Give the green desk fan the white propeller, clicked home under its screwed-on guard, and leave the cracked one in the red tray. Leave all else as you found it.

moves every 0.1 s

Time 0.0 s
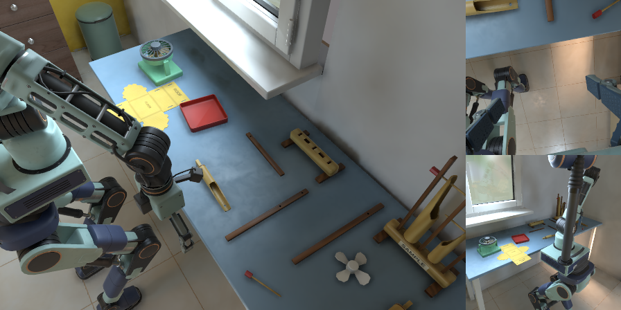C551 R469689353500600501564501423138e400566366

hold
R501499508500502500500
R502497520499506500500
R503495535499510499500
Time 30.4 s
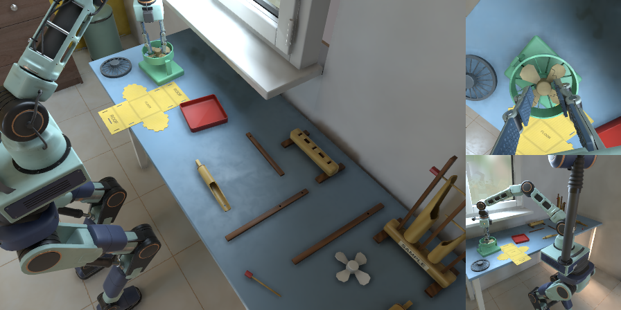C551 R429697545500600500599500512040e421596463

hold
R500500500
R501500500500500500476
hold
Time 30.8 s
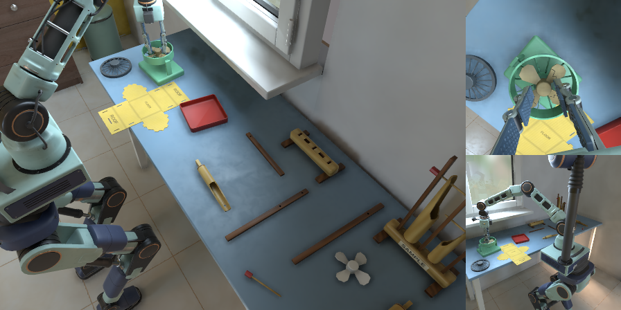C551 R429698545500600500599500512038e421596463

R500500500
hold
hold
hold
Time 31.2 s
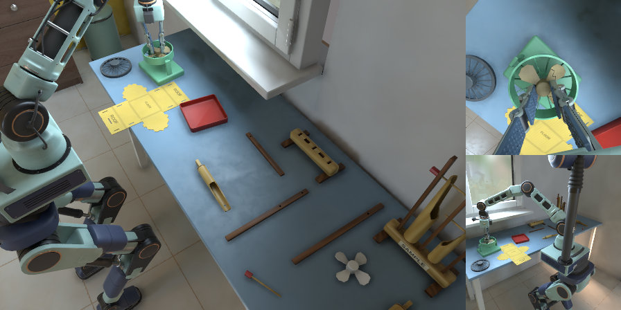C551 R430698545500600500599500512025e421596463

hold
hold
R500498500
R500496500
R500494500
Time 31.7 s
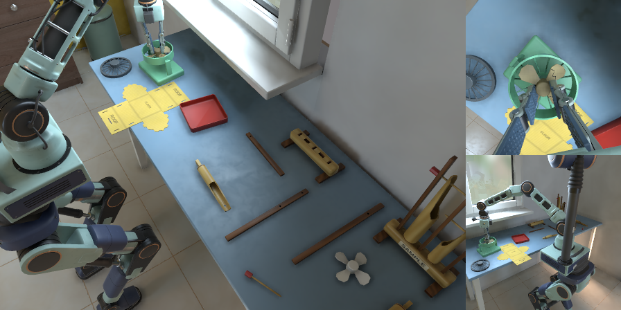C551 R430697545500600500599500512025e421596463

R500492500
R500496500
R500495500
hold
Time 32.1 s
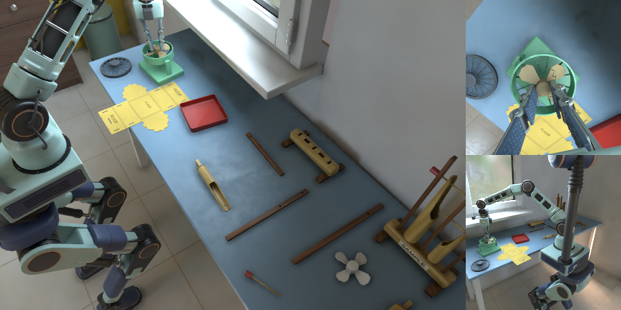C551 R430694545500600500599500512025e421595463

hold
R500500500
hold
R500498500
R500489499
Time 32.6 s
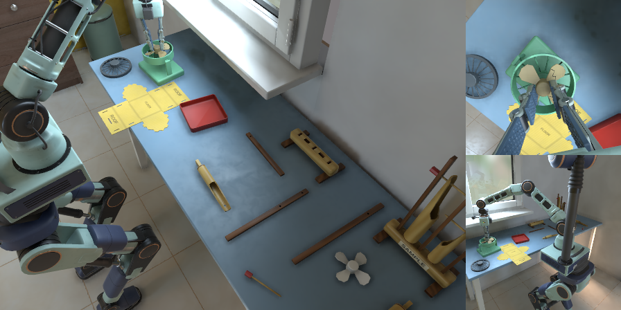C551 R430694545500600500599500512025e421594462

R502480496
R511478485500499500500
R520483473500498500500
R527490464500497500500
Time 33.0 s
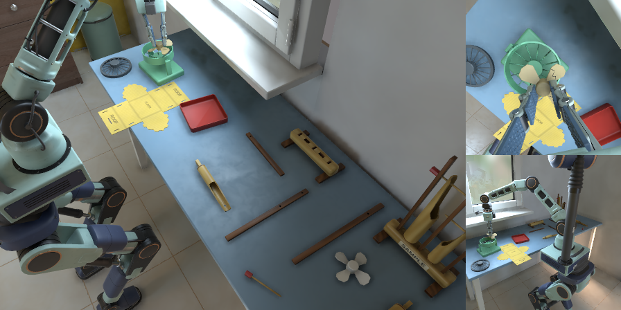C551 R436685537500600501599499514025e422588456

R529497460499495500500e514486468
R530502458499494501500
R530505459499494501500
R530508459499494500500
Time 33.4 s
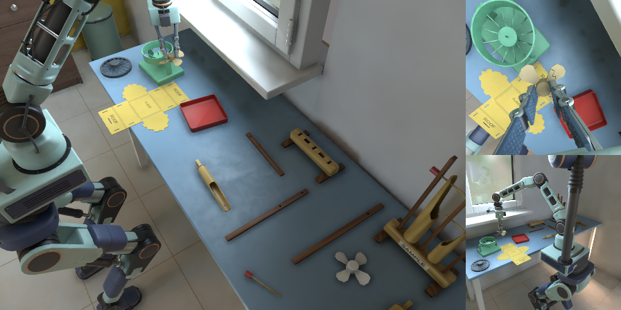C551 R449686519499600500597500523025e428582442

R530510459499494499500
R530511459500494500500
R530512460500494500500
R529515461499494500500
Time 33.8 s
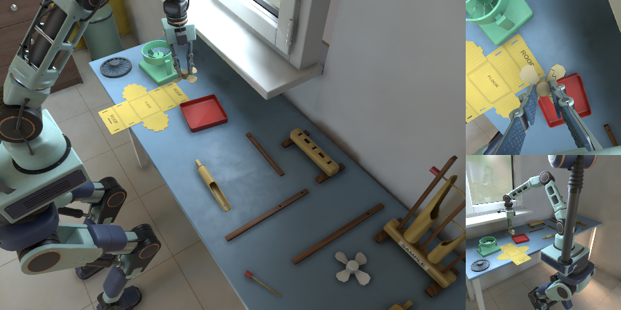C551 R463692502500600501595500532025e432580431

R528517462499494500500
R527520463500495500500
R525521466500496500500
R520522473e513508487
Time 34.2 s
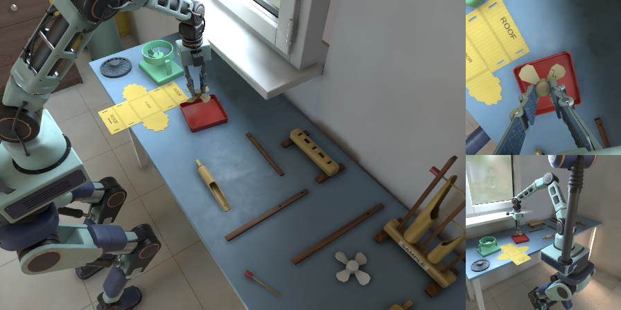C551 R474700487499600500592501539025e437582423

R514522480499499499500e512509492
R508519489
R504514496
R501508499
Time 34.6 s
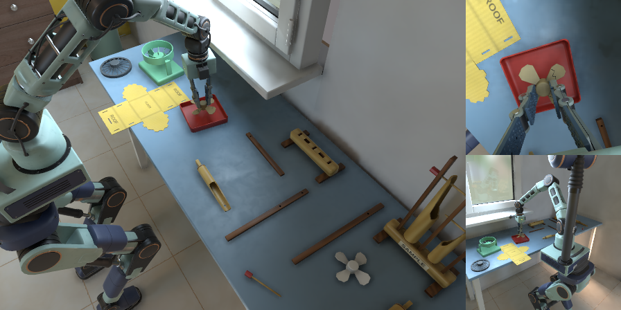C551 R477708482500600500592500539025e441585421

R500502500
hold
hold
R500509500
R500518500
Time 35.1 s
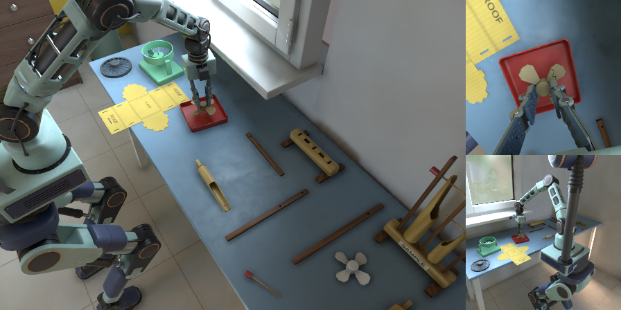C551 R477709482500600500592500539025e442586421

R500520500
R500515500
R500509500
R500504500
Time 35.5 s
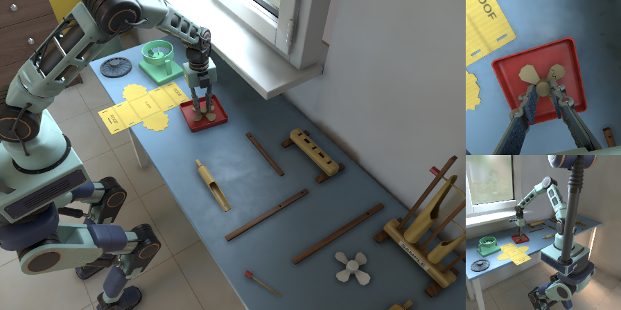C551 R477716482500600500592500539025e444589423

R500501500
R500501500500500500520
hold
hold
hold
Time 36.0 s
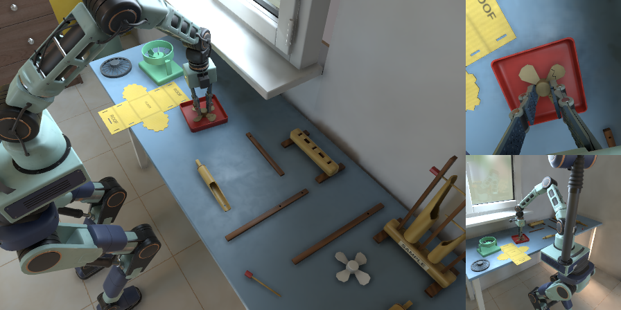C551 R477716482500600500592500539025e444589423

hold
hold
hold
hold
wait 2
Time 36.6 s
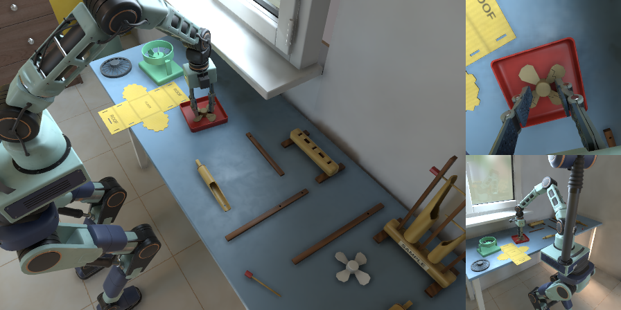C551 R477717482500600500592500539045e445590423

R500488500
R501474498
R505462493
R510456486
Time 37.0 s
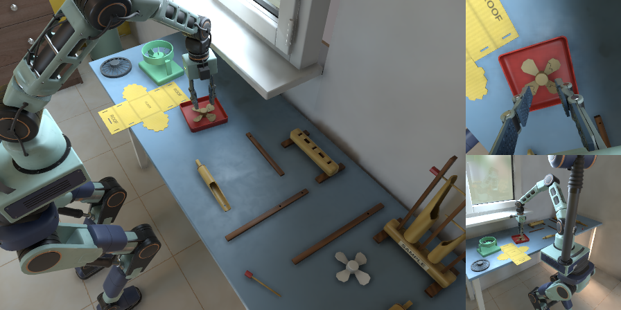C551 R478707481500600500592500539045e441585420

R516455480
R520458475
R523462471
R525465468500500501515
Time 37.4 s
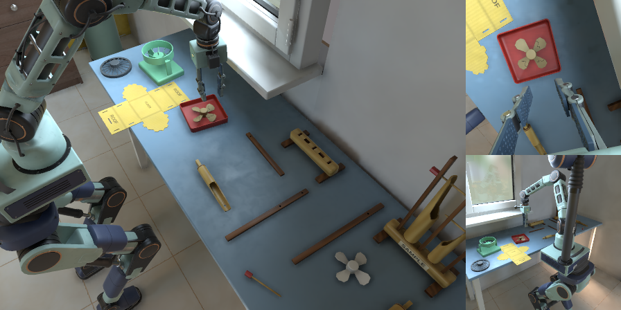C551 R488686469500600500592500539045e436578411

R526468466
R527470465e498498481
R528473464e501500482
R529476463e503502485
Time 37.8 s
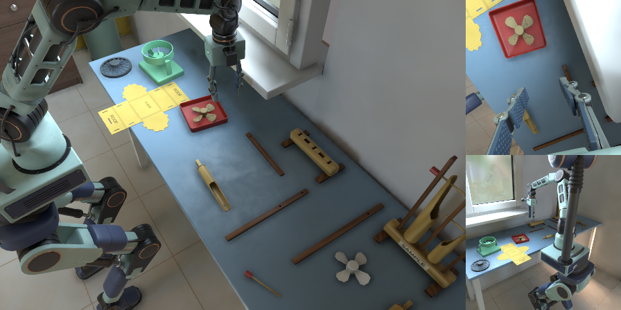C551 R501673454499600501592500539060e435576402

R530479463e505504487
R531481461e507507487
R532485460e509510487
R532489459e512513488
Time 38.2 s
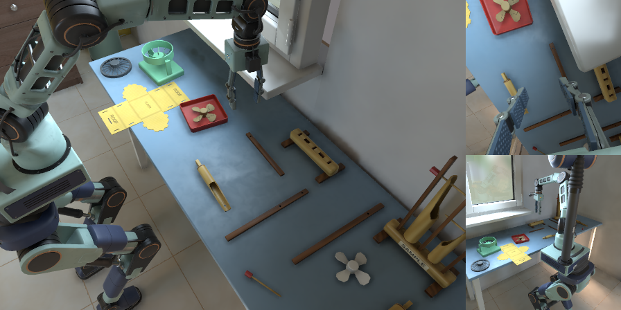C551 R513666439499600501592500539060e438579396

R533493459e514515489
R533498458499500499500e517518490
R533506458
R532513460
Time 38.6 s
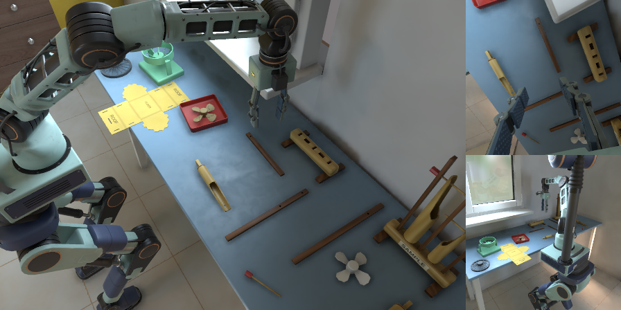C551 R530666419500600500592500539060e445587392

R530522463
R527530467
R523538472
R518543478
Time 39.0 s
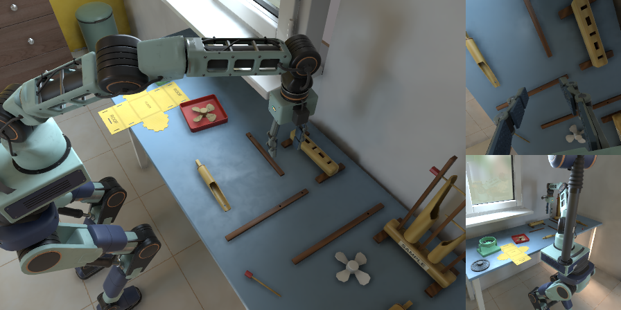C551 R541680405499600500592500539060e454601389

R513547484
R510548489
R506543494
R503535497
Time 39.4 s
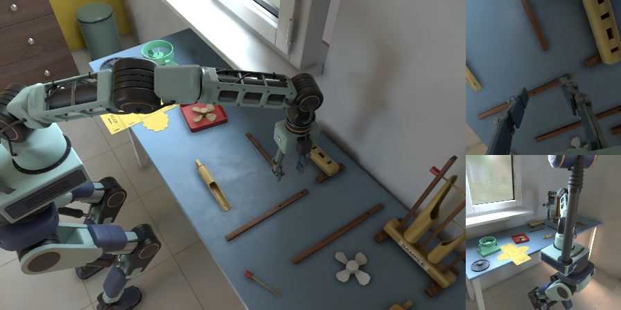C551 R545700401500600500592500539060e459611387

R501526498
R501519499
R500509500
R500502500
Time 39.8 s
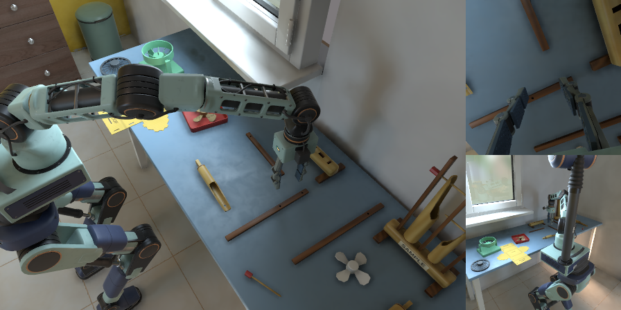C551 R545707401500600500592500539060e460615386

hold
hold
hold
B500498500
B499494500
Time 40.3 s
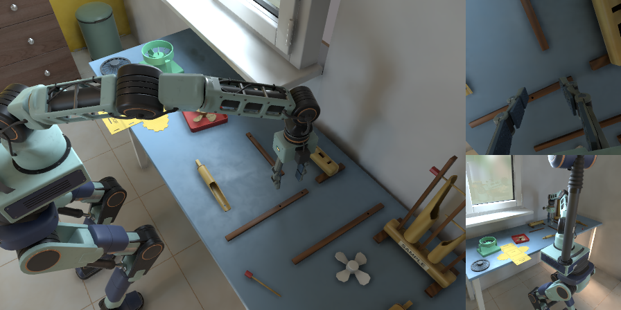C551 R545707401500600500592500539060e461615386

R500500500 B499489500
B498484500
B498480500
B498477500
